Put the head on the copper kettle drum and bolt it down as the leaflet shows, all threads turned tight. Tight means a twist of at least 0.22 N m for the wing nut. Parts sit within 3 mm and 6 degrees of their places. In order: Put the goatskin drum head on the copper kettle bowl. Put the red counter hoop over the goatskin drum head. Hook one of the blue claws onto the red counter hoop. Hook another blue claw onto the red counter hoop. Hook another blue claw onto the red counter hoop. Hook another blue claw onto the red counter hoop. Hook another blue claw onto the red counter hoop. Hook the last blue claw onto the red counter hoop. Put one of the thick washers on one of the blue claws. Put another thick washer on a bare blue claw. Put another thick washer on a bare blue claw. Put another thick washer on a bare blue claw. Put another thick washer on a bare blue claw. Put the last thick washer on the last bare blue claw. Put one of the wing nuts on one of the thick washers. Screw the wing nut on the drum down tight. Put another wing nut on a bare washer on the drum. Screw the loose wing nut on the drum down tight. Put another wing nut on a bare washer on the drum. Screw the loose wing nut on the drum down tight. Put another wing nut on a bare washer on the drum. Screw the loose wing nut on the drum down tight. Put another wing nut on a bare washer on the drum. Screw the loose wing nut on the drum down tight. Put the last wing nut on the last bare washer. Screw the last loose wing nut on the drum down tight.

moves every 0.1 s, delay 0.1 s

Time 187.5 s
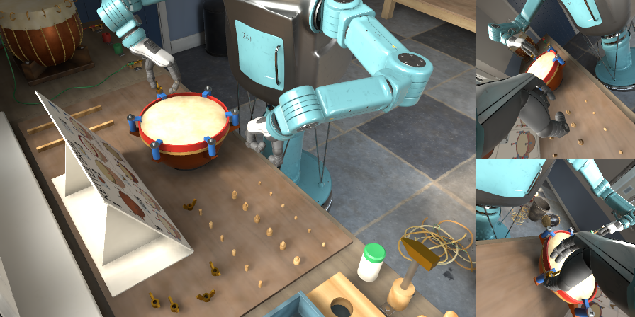C542 R447656504500600500593500463041t510517624i524573625m507573626e410623578 L513657429500600500565501424019t517477607i517430608m506456574e586616444

R485495499t508504500
R486495499t506505500
R494498499t500503500
Rt498502500
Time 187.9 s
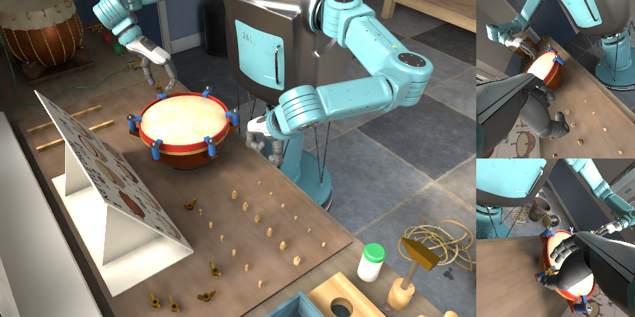C542 R444654504500600500593500463039t517519624i524573625m507573626e410622578 L513657429499600500565501424019t517477607i517430608m506456574e586615444

R500500500
hold
Rt499510500i498494501m497491500
hold
Ri498493500
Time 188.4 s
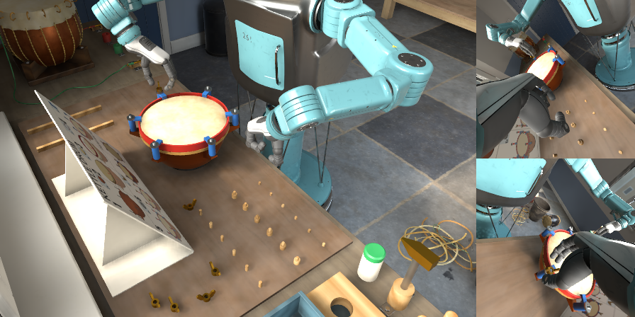C542 R444654504500600500593500463034t516522624i523572625m506571626e410622578 L513657429499600500565501424019t517477607i517430608m506456574e586616444

Ri499494500
hold
Ri500498500
hold
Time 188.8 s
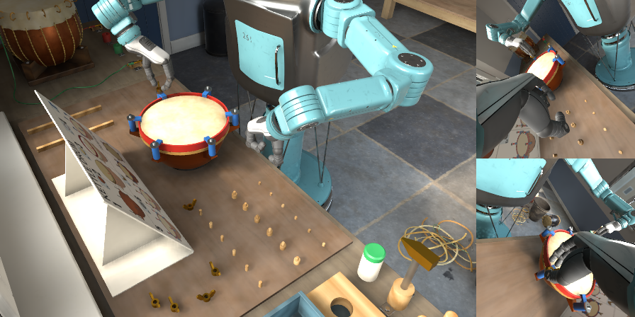C542 R444654504500600500593500463019t515530624i521564626m504564626e410622578 L513657429499600500565501424019t517477607i517430608m506456574e586616444

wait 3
R501500500500516500500
R501501499500533500500e492496524
R501500499500540500500
R502500499500540499500t502501500
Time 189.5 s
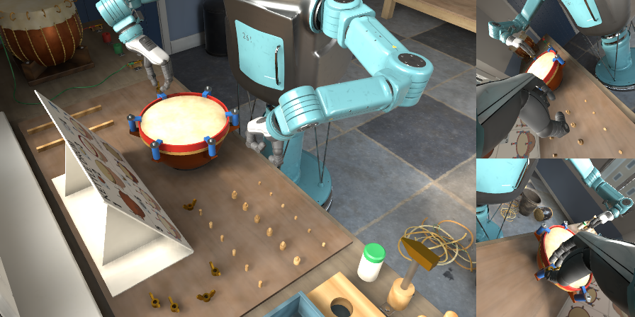C542 R444654504500600500582500443019t514530624i521563626m504564626e408621583 L513657429499600500565501424019t517477607i517430608m506456574e586615444

R501500498500540499500t504501500m501497499
R501500499500539500500t506502500m501496498
R501500499499533500500t507504499m500495497
R501500499499526499500t508505499m499493497
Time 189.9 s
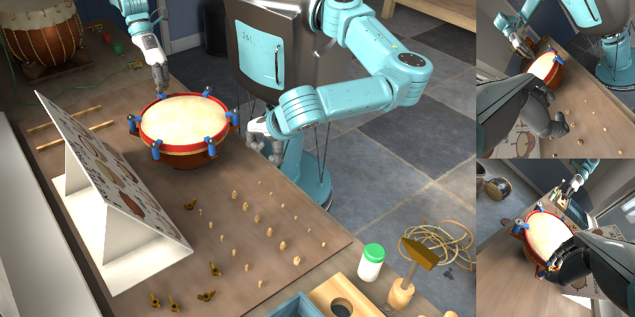C542 R444654503499600500538500408020t513529625i521563626m505565626e406618590 L513657429500600500565501424019t517477607i517430608m506456574e586615444

R501500499500523499500t509506499m499493497
R501499499500522500500e501494493 L500500500
R501499499500522500500
R500500499500522500500
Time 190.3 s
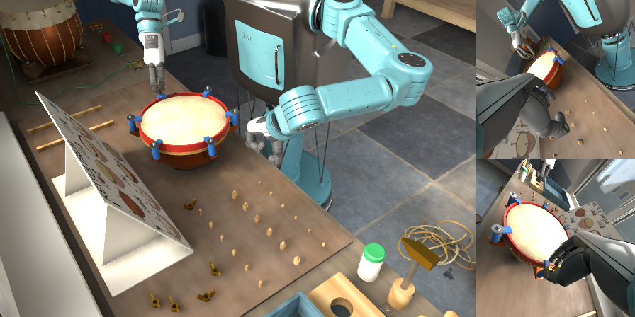C542 R444654503500600499504499400020t515529625i521563626m504564625e406617589 L513657429500600500565501424019t517477607i517430608m506456574e586616444

R500500499501523499500t501502500m500499500
R500500499501523500500t501503499m500498500
R500500499500523500500t504505499m499497500
R499500500500521500500t509508498m499494499
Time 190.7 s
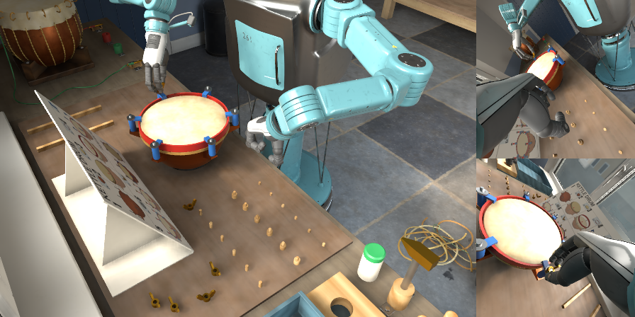C542 R445654502500600500473500404022t511528625i521563626m505566626e407616585 L513657429499600500565501424019t517477607i517430608m506456574e586616444

R498500500500514500500t515511498m498491498
Rt519513497m498489496
R499500501
hold
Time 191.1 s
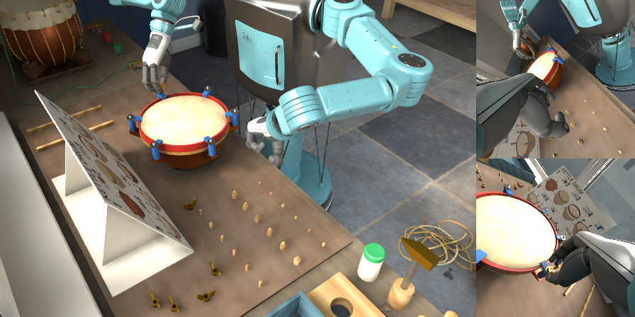C542 R444654502500600499455499410021t512528624i521563626m504565627e408616581 L513657429499600500565501424019t517477607i517430608m506456574e586616444

hold
R501500501501478500500t500501500m501499499e495498516
R501499502501459500500m500499500
R501489502499468500500t499499500m500501500
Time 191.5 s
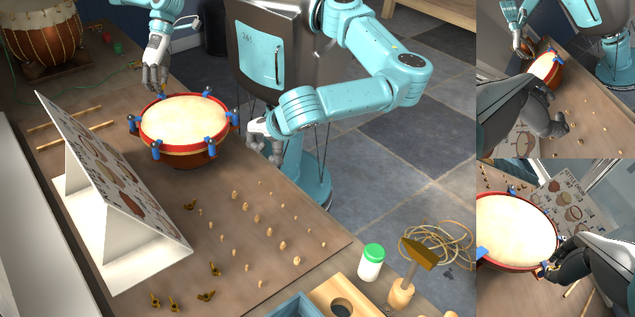C542 R444654502500600500467500406019t515530625i521563626m503564626e407616583 L513657429499600500565501424019t517477607i517430608m506456574e586616444

R498480502499488500500t499497500i500502500m500503501
R490475508500498500500t500496500i501504500m501504500
R479477517500499500500i502504500m502503500
R466484528500497500500m502501499
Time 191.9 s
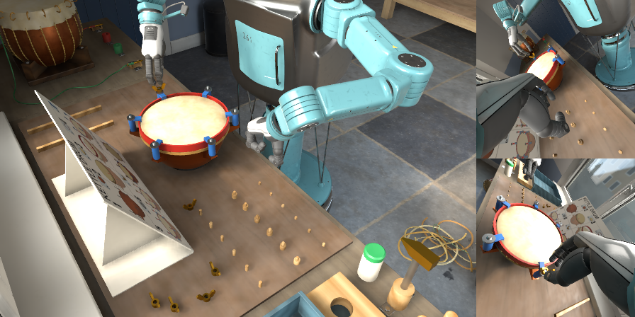C542 R443648504500600500495500400023t515528625i521565626m504566626e406613590 L513657429499600500565501424019t517477607i517430608m506456574e586616444

R458493535500496500500m502500499
R454499538500496499500i501500500e501500555
R453501539501495500500
R453501539501495500500
